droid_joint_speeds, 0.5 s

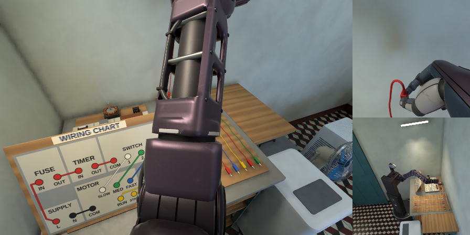R joints -6 134 -114 57 92 66 141, 141 -761 483, 74 -8 -67, 11 -96 25, 2, tips 14 29 104, 15 48 105, 6 38 53, -9 36 47, -18 35 43. Torso joints 696. Base. Head -80 42. Camera 64 -86 604, 13 -73 -67, -98 -17 0

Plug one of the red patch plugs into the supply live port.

[-0.02, 0.01, 0.01, 0.01, 0.00, -0.01, 0.00, 1.00, 0.000, 0.000, 0.000, -0.001, 0.002, 0.003, 0.000, 0.000, 0.000, 0.000, 0.000, 0.000, 0.000, 0.000, 0.000, 0.000, 0.009, 0.003, 0.046, 0.00, 0.00]
